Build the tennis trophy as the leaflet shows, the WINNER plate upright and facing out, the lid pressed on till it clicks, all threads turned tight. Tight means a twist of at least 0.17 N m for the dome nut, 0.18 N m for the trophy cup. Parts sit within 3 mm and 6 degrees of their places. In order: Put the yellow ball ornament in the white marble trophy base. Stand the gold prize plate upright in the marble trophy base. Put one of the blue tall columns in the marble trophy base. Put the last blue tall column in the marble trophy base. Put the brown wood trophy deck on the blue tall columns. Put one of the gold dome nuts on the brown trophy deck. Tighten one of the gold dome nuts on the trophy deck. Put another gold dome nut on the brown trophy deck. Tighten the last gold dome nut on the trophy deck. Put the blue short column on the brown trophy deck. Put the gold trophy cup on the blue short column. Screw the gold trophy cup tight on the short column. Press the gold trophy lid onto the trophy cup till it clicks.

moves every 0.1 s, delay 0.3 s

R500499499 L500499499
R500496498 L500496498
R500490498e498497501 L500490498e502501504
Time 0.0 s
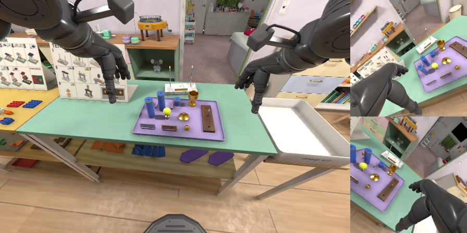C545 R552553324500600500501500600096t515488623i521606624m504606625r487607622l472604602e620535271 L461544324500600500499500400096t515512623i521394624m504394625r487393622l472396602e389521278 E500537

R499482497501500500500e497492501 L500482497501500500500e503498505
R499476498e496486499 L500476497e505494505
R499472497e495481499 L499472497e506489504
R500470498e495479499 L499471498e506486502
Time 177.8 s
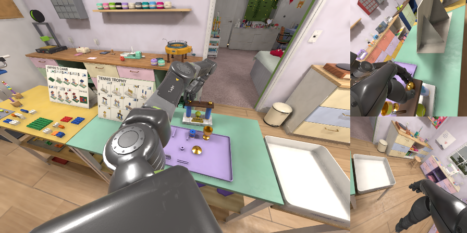C542 R626557228500600500591500541096t515488623i521606624m504606625r487607622l472604602e601545147 L521611411500600500587500549020t515471625i524436626m506435625r490460566l479461560e499549361 E566542

L500499498500560500500t503468487i498516494m499513494l501500497
L500499497500560500500i498516494m499513494r500500497
L499498497500560500500t503469487i498516494m499513494r500500497l501499497e441514498
L499498498500561500500r500500497
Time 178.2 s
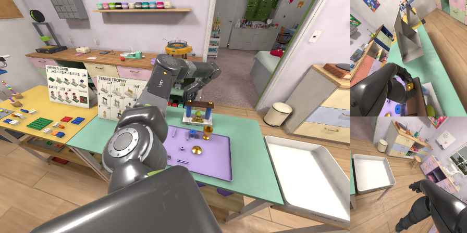C542 R626558228500600500591500541096t515488623i521606624m504606625r487607622l472604602e601545147 L521612411500600500599500485017t516469624i523437625m506437625r490460565l479461559e483543363 E566542

L498498498500560499500t501473489i497514495l500500498
L498498498500560499500t500474489i497513495m501512494r500500497l500500498
L498498499500560499500t500476491i497512496m501511495l500500498
L499498499500560500500t499478491i497511496r500500497l500499498
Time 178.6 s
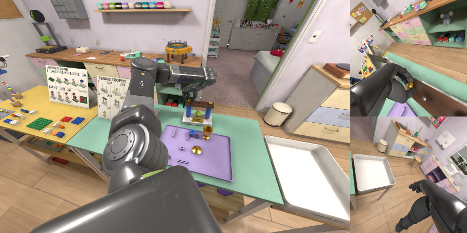C542 R626557228500600500591500541096t515488623i521606624m504606625r487607622l472604602e601545147 L522612410500600499556500417014t517467624i525439625m505437625r491460561l479460555e460549361 E566542

L499498499500559500500t499479492m501510496r499499498l500499498
L499498499500553499500t499480492e473507486
L499498499500548499500t500480493
L499498500500544499500i498511497r500499499l500499499
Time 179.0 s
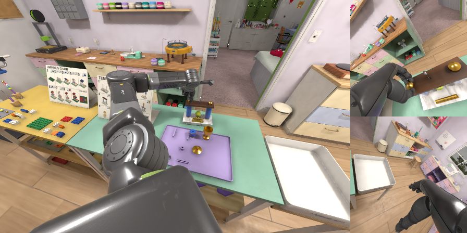C542 R626557228500600500591500541096t515488623i521606624m504606625r487607622l472604602e601545147 L522612410499600499479499402015t516467624i525439625m505437625r491460558l479460553e443558354 E566542

L499498500499543499500t500480493
L499498500499543499500i497511496r500499499
L500499500499544500500
L500499500499545500500t500481493i497510496r500498499
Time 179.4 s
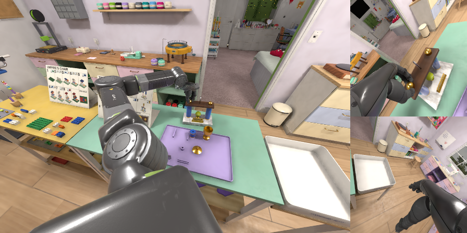C542 R626557228500600500591500541096t515488623i521606624m504606625r487607622l472604602e601545147 L521612410499600500424499435015t516468624i525439625m506436625r490459557l478459552e438558351 E566542

L500499500499547500500
L499499500499551500500
L500499500500555500500t501479492i498511496
L500498500500555500500
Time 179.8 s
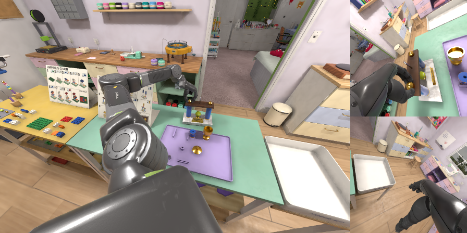C542 R626557228500600500591500541096t515488623i521606624m504606625r487607622l472604602e601545147 L521612410499600500400499497016t515468624i524439625m506436625r490457556l478458551e446555356 E566542

L501497500501552500500t501478492m500512495
L501498500500546500500
L501498499500529500500
L501498498500512500500
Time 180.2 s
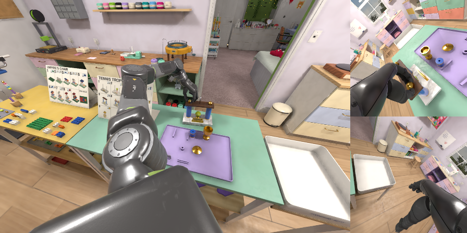C542 R626557228500600500591500541096t515488623i521606624m504606625r487607622l472604602e601545147 L521612410499600500418500557015t515467624i524439625m506436625r490457556l478458551e470551362 E566542

hold
hold
Lt501480493i497510497
L501498498500497500500t500490497i499505499m500505498
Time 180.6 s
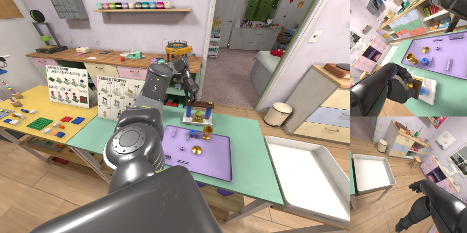C542 R626558228500600500591500541096t515488623i521606624m504606625r487607622l472604602e601545147 L521612410500600500442500581015t515468624i525439625m507436625r490457556l478458551e482553363 E566542

L501498498500493500500t500500499i501500500m500499500
L501498498500485500500t500501500i500499500
L500498499500477500500t500501500i500498500m500498500
L499498499500462500500t500501500i499497500m500497500
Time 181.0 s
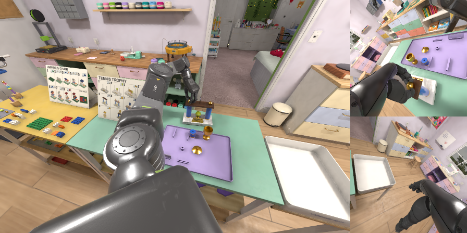C542 R626557228500600500591500541096t515488623i521606624m504606625r487607622l472604602e601545147 L521612410500600500440500580016t515469624i525439625m507436625r490457556l478458551e480552363 E566542

L499499499501449500500t501501500i500497500m500496500
L499499498501444500500t501502500i500497500m500498500
L499498497501445500500i500497500r500501502l500501501
L500498498500449499500t500502500r500502504
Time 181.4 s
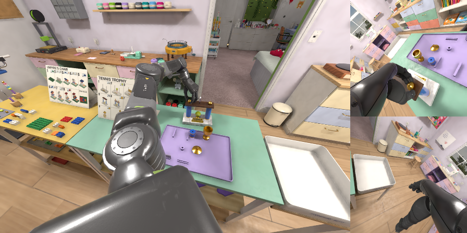C542 R626558228500600500591500541096t515488623i521606624m504606625r487607622l472604602e601545147 L521612410499600500415499552022t515472624i525436625m507434625r490457556l478458551e461552361 E566542

L501498498501453499500i499498500r500501503l501502505
L501499499501456499500r500502507e477505487
L501498499500457499500r500501505
L501498499500458499500r500501505l500500502
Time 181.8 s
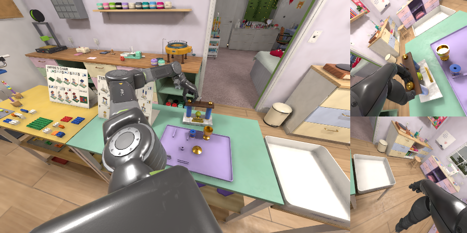C542 R626557228500600500591500541096t515488623i521606624m504606625r487607622l472604602e602545147 L521612410499600499401499483026t515474624i525433625m507432625r490458558l478459552e443555354 E566542

L501499499500457500500l500500502
L501499499500455500500r500500502
L502499500500453500500m500499500l500500502
L502499500500449500500
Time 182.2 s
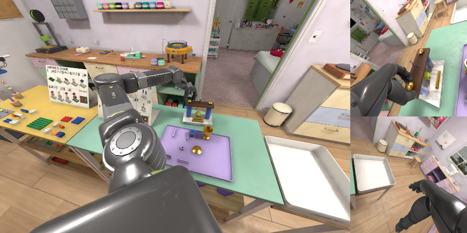C542 R626557228500600500591500541096t515488623i521606624m504606625r487607622l472604602e601545147 L521612410500600499426499432027t515474624i524432625m507432625r490460564l479461557e438555352 E566542

L502499500500444501500
L501499500500440501500
L501499500500439501500
L500499500500439501500
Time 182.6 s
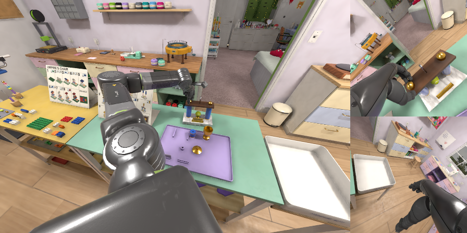C542 R626557228500600500591500541096t515488623i521606624m504606625r487607622l472604602e601545147 L522612410501600499482499402028t515474624i524432625m507431625r490460566l478461559e446554356 E566542

L500499499500439501500
L500499499499439502500e557491510
L500499499499438501500
L500497499499438501500
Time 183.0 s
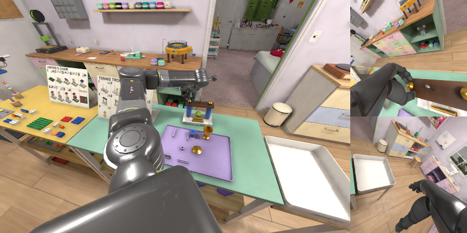C542 R626557228500600500591500541096t515488623i521606624m504606625r487607622l472604602e601545147 L522612411502600500559499419028t515474624i524432625m507431625r490460566l478461559e465553362 E566542

L499499498499438501500
L499499498499444501500e548503496
L499499498500451501500e545496494
L499498498500457500500t500501500e541495492
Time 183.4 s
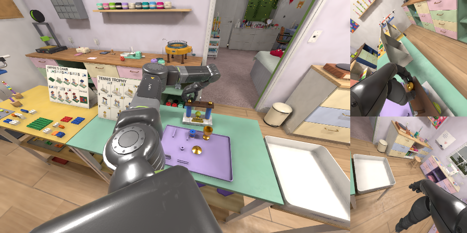C542 R626558228500600500591500541096t515488623i521606624m504606625r487607622l472604602e601545147 L521612411501600500600499500028t515474624i524432625m507431625r490460566l478461559e486552363 E566542

L499497500501468500500e535500492
L499497500501483500500
hold
hold
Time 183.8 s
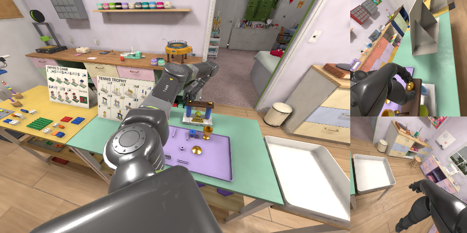C542 R626558228500600500591500541096t515488623i521606624m504606625r487607622l472604602e601545147 L521612410500600499585500552028t515475624i524432625m507431625r490460566l478461559e502552360 E566542

hold
L500498499500503499500t500498500i500503500m500502500
L500498499500507499500t500492500i500508500m500508500
L500498499500514500500t500489500i500511500m500511500
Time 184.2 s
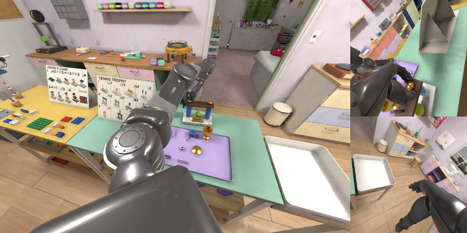C542 R625557228500600500591500541096t515488623i521606624m504606625r487607622l472604602e601545147 L521612411500600500580500559029t515475624i524432625m507431625r490460566l478461559e503552360 E566542

L500498499500523500500t500496499i500502499m500501499e482486504
L500498499500537500500t501486495i498506497m499504497r500500498l501500499
L500499499500549500500t503473488i497512494m499511493r500500497l501500497
L499498498500556500500t504466483i497517493m499517492
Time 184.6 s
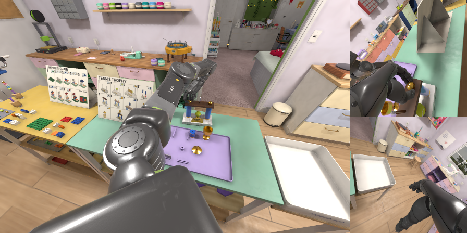C542 R626557228500600500591500541096t515488623i521606624m504606625r487607622l472604602e601545147 L521612411500600500587500549018t515470625i525437626m507437626r490460566l478461559e499549361 E566542

L499498498500559499500t503468485r500500497
L499497498500560499500t503467485i497517494m500517493r500500497l500500498
L499497498500560500500t503467484l500500498
L499497498501561500500r500500497l500499498
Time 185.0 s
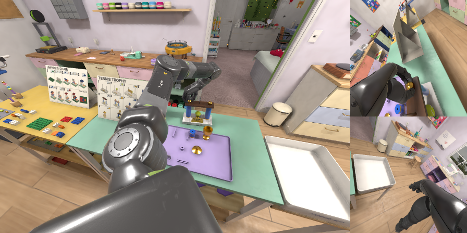C542 R625558228500600500591500541096t515488623i521606624m504606625r487607622l472604602e601545147 L521612410500600499599500485015t516467623i524438624m505436624r490460563l479461556e482544363 E566542

L499497498500561499500r500500497l500499498
L499497498500560499500
L499497499500560499500r500499498l500499498
L499497499500559499500
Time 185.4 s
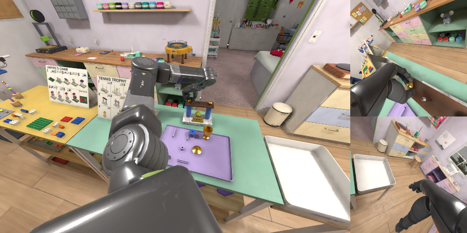C542 R626557228500600500591500541096t515488623i521606624m504606625r487607622l472604602e601545147 L522612410499600500556500417015t516467624i523438625m506437624r491460560l479460554e461549361 E566542

L499498499500558499500
L499498499500554499500t502466484r499499499l500499499e472507486
L499497499500549499500
L499497500500545500500
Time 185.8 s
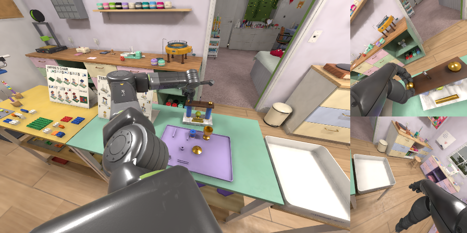C542 R626557228500600500591500541096t515488623i521606624m504606625r487607622l472604602e601545147 L522612410499600499480499402015t516467624i523438625m506437624r491459557l478459552e443558354 E566542

L500498500499543500500r500499499
L500498500499543500500
L500498500499543500500
L500498500499545500500
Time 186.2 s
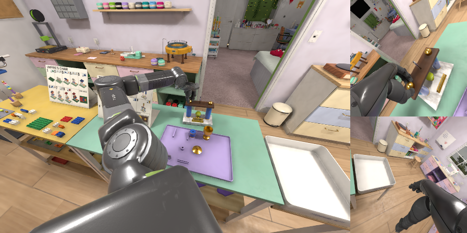C542 R626557228500600500591500541096t515488623i521606624m504606625r487607622l472604602e601545147 L521612410499600501424499435015t515467624i523438625m506436624r490458557l478458551e438558351 E566542

L500498500499548500500
L500498500500551500500
L500497500500554500500
L501497500500555500500
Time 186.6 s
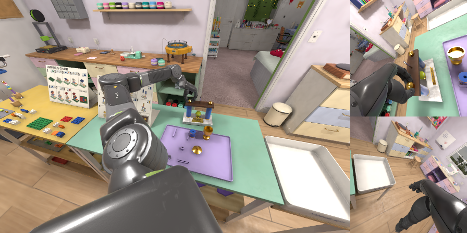C542 R626557228500600500591500541096t515488623i521606624m504606625r487607622l472604602e601545147 L521612410499600500401499489015t515467624i523438625m506436624r490458556l478458551e447555356 E566542

L501497500500552500500
L501497499501546500500
L501497498500530500500
L501497498500513501500
